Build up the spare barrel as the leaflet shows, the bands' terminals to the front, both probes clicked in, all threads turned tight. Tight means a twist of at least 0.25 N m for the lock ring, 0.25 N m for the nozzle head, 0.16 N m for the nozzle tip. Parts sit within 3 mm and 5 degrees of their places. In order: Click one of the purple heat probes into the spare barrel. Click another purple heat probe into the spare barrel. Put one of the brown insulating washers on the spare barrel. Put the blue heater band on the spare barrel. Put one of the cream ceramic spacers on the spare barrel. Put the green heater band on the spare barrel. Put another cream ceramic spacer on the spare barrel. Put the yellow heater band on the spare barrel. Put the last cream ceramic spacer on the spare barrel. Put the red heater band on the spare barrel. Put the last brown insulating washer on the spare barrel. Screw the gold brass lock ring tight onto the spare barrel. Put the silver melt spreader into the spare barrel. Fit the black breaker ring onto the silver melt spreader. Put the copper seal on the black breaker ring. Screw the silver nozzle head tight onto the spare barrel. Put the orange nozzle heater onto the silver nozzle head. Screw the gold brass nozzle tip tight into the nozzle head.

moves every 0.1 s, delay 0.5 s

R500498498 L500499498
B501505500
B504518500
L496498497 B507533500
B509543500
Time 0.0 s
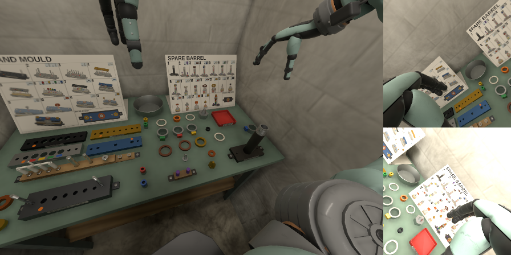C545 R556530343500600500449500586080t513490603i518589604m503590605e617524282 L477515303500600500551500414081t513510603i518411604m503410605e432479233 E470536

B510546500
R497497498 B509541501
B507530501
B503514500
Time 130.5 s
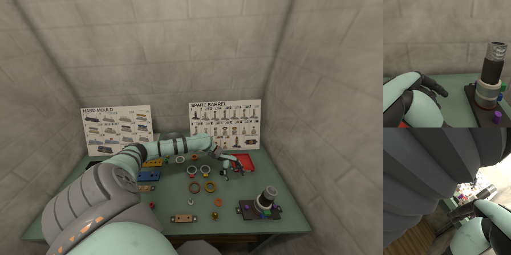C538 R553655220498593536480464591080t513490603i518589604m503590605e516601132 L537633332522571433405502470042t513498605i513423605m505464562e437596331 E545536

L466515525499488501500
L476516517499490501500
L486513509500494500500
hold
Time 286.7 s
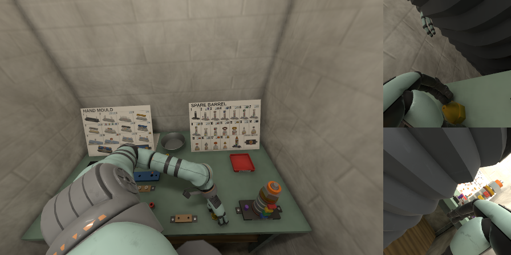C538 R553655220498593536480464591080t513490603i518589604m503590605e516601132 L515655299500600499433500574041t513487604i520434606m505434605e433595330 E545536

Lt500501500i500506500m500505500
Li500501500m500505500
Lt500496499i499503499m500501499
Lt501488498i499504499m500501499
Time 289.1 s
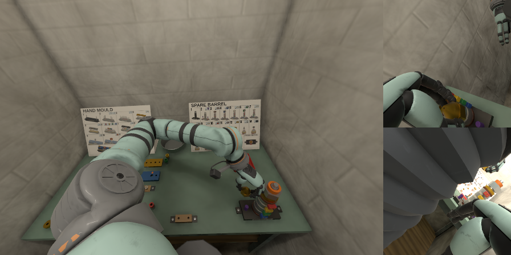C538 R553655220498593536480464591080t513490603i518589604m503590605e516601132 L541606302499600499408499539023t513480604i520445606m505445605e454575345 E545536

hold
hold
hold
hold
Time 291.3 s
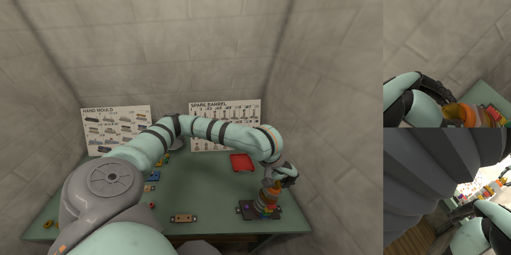C538 R553655220498593536480464591080t513490603i518589604m503590605e516601132 L562602304500600499400500499023t512480605i520445606m505445605e478571345 E545536

Lt500502500i500498499m500498500
Lt500503500i500497500m500497500
Lt500508500i500490500m500492500
Lt501506500i500490500m500491500
hold
Lt501501500
hold
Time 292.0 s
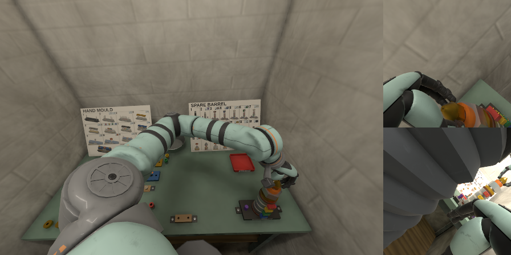C538 R553655220498593536480464591080t513490603i518589604m503590605e515601132 L562602304500600499400500499027t512482605i520443606m505442605e478571345 E545536

hold
Li500501500
hold
hold
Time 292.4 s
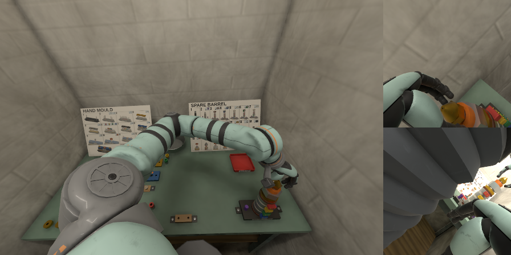C538 R553655220498593536480464591080t513490603i518589604m503590605e515601132 L562602304500600499400500499043t512489605i520433606m505434606e478571345 E545536

L499498500
hold
L499498500
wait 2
Lt500497500i500503500m501503500
Lt500495500i500506500m501505500
Lt500495500m500505500
Lt500495500i500507500m500506500
Lt500495500i500507500m500506500
Lt500495500i500507500m500506500
Lt500495500i500507500m500506500
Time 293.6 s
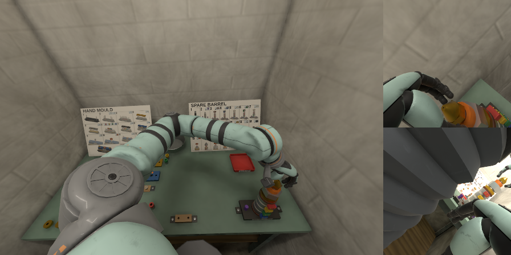C538 R553655220498593536480464591080t513490603i518589604m503590605e515601132 L561602304500600499400500499041t513488605i520434606m505434606e477571345 E545536

Lt500498500i500502500m500506500
Lt500495499i499505499m500503499
Lt501489497i499507497m500504497
Lt501485496i499509497m499506497
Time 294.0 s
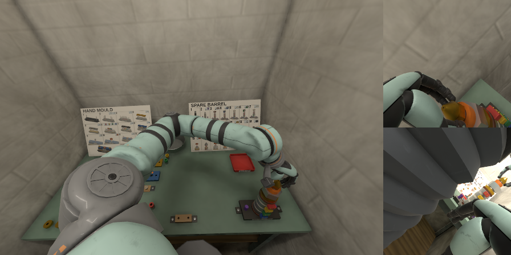C538 R553655220498593536480464591080t513490603i518589604m503590605e515601132 L561602304500600499400500499028t513482605i520443606m506441606e477571345 E545536

hold
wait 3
L499497500
hold
hold
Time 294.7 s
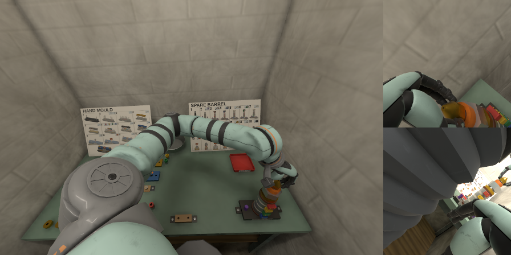C538 R553655220498593536480464591080t513490603i518589604m503590605e515601132 L561602304499600499400499499023t513480604i521445606m505444605e477571345 E545536

L498498499500522500500t501484496i498510497m500507497e494506500
L498498498500544500500t501482495i498511497m500508497
L498498499500550500500
L498498499500551499500t502482495m500509497e512505495
L498498499499552499500i498512496
L498498499499552500500
L498498499500551500500
L498498499500551500500
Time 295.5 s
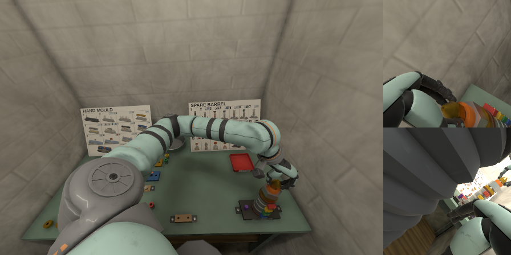C538 R553655220498593536480464591080t513490603i518589604m503590605e515601132 L561602304499600500405499531023t513480604i520445606m505444605e476572345 E545536

L498497500500551500500
L498497500500547500500
L498498499500529500500
L499497500501510500500
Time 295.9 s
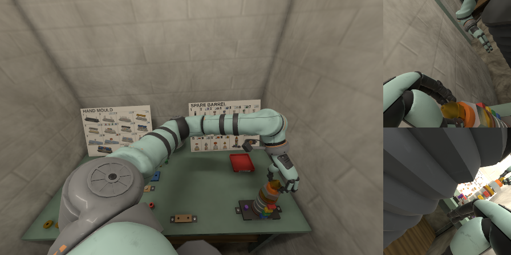C538 R553655220498593536480464591080t513490603i518589604m503590605e515601132 L561603304499600500455500589023t512479604i520445606m506444605e484573342 E545536

L498497500
hold
Lt501485496i499508497m500506497
Lt501495499i500503499m500502499
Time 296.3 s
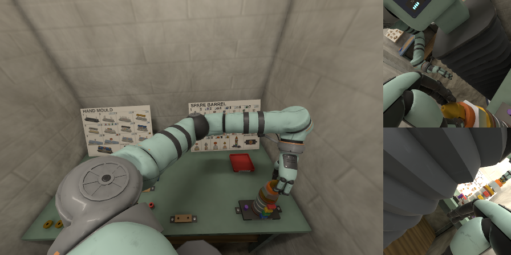C538 R553655220498593536480464591080t513490603i518589604m503590605e515601132 L560603304499600499529501596023t512480604i520445606m506444605e500567336 E545536

Lt500501500i500499500m500499500
Lt500501500i500499500m500499500
Lt500502500i500498500m500498500
Lt500502500i500498500m500498500
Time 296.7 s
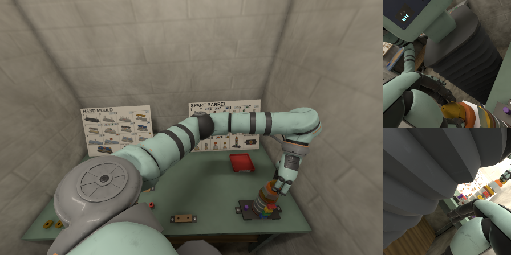C538 R553655220498593536480464591080t513490603i518589604m503590605e515601132 L561603304499600500538500593023t513480605i520445606m506445605e502566335 E545536

Lt500505500i500493500m500494500
Lt500506500i500492500m500492500
Lt500504500
hold
hold
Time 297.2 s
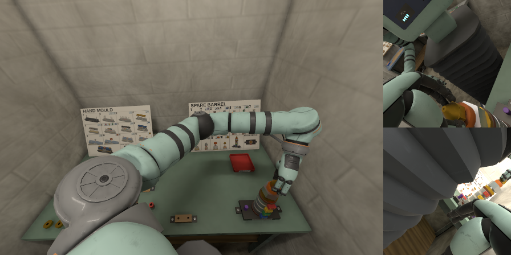C538 R553655220498593536480464591080t513490603i518589604m503590605e515601132 L561602304499600500537500593028t513482605i520443606m506442605e502566336 E545536

hold
L499499499500496500500
L499499499500476500500e483513508
L499498500500455500500t500499500
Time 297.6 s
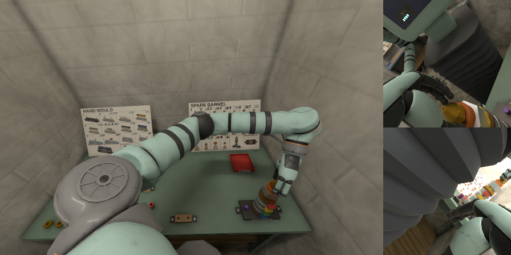C538 R553655220498593536480464591080t513490603i518589604m503590605e515601132 L561602304499600500537500593040t513487605i520435606m506435606e502566336 E545536

L499498500500445500500
L499499500500443499500
L499499500500443499500e461509511
L500498500500443499500
L500499499500443499500e477497507
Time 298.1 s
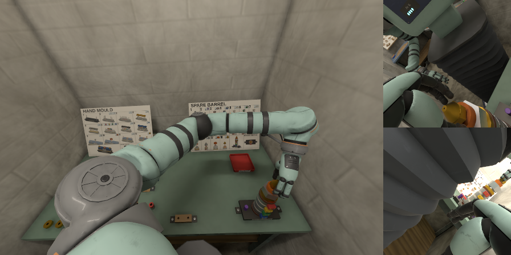C538 R553655220498593536480464591080t513490603i518589604m503590605e515601132 L561602304499600500522500598041t513488605i520434606m506434606e499568337 E545536

L499499499500443499500
L499498500500443499500
L500498500500443499500
L500498500500443500500
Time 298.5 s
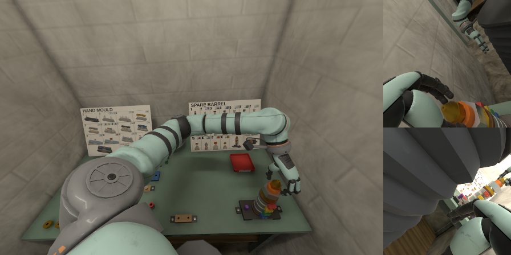C538 R553655220498593536480464591080t513490603i518589604m503590605e516601132 L561602304498600501441499581040t513487605i520434606m506434606e482573343 E545536

L500498499500443500500e540480490
L500498499501443500500
L500498500502447500500
L500497501503467500500
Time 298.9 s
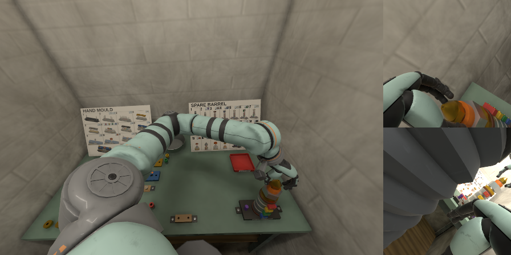C538 R553655220498593536480464591080t513490603i518589604m503590605e516601132 L561602304499600500400499507040t513487605i520434606m506434606e477569345 E545536

hold
hold
L497499501500500500500
L498499500t500497500i500503500m500503500
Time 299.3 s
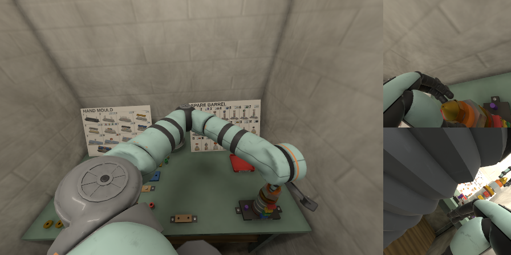C538 R553655220498593536480464591080t513490603i518589604m503590605e516601132 L561603304500600497431498428040t513487605i520434606m506434606e493560342 E545536

Lt500495500i500506500m500506500
Lt500495500
Lt500495500i500506500m500506500
Lt500495500i500506500m500506500
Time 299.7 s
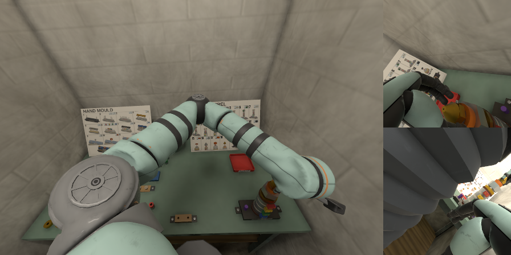C538 R553655221498593536480464591080t513490603i518589604m503590605e515601132 L561602305500600500454500411040t513487605i520434606m506434606e500552339 E545536

Lt500495500i500506500m500506500
Lt500501500m500506500
Lt500496499i499503499m499502499
Lt501488497i499506498m499504498
